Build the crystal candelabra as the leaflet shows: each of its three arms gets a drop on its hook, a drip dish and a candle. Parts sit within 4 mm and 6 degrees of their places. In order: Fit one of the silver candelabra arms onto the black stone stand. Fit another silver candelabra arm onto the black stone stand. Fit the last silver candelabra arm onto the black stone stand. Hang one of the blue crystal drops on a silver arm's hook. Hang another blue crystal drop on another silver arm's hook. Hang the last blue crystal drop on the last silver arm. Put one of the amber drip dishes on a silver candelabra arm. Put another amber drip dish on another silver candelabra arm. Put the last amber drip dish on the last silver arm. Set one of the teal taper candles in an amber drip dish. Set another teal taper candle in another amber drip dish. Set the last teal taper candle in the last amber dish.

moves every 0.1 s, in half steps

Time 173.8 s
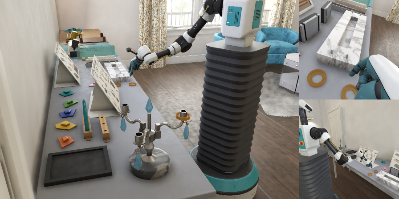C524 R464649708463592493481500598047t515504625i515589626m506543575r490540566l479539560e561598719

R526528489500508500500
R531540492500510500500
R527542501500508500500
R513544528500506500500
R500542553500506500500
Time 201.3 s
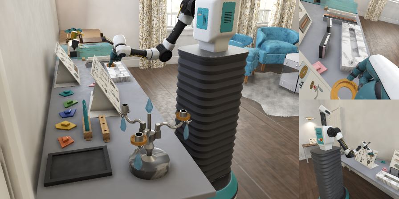C524 R434623681463593506505496600036t515508624i515574625m506544565r491540558l479541553e522604677

R471424419496482502500m500501498r499501499l500501498
R471426419496480502500
R470428417495480502500
R466430419494480501500r500501499
R461434417494480501500
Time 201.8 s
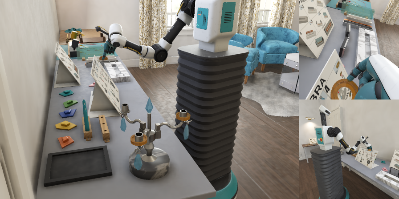C524 R426605661462593496489500599036t515508624i515574625m506545563r490541557l478541551e514600659

R455440419496480500500
R456454430496482502500
R462466445496486502500
R479480468
hold
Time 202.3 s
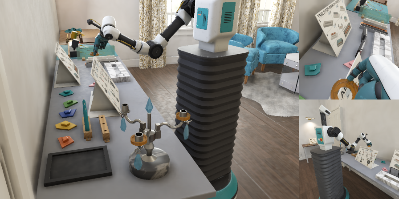C524 R416596645463592488476503597036t515508624i515574625m506545563r490542556l478541551e506591646

hold
hold
hold
hold
R504498498
hold
